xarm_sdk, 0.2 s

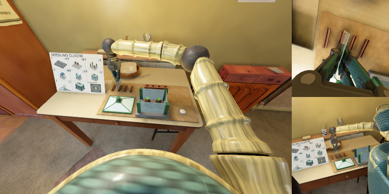R 736 284 882, 0 0 -100, -1 -100 0, 3. Camera 131 8 1320, 69 6 -72, 9 -100 0
arm.set_servo_cartesian([735.8, 284.2, 882.0, -179.7, -0.1, -0.7])
arm.set_gripper_position(20)

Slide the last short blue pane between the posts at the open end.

arm.set_servo_cartesian([717.5, 263.1, 906.2, -179.7, -0.1, -0.5])
arm.set_gripper_position(0)
